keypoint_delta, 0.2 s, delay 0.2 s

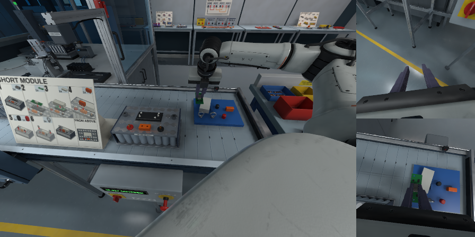R 112 352 525, 3 92 39, 100 0 -8, 15. L -386 745 -160, -38 77 52, 81 0 59, 44. Base. Head -36 45. Camera 1330, 0 71 71, 100 0 0

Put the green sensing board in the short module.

R448484469455500469436501503 L500500500 B500500500
